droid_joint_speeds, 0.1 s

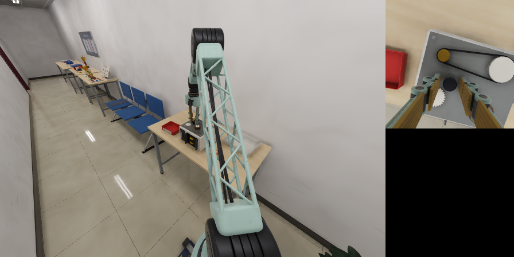R joints 40 49 78 0 53 -138, 738 -597 193, 0 0 -100, -99 -13 0, 44. Torso joints 158. Camera 41 146 806, 57 -60 -56, -72 -69 0

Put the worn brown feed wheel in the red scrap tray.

[0.00, -0.03, -0.01, 0.00, 0.04, 0.00, 0.75, 0.000]
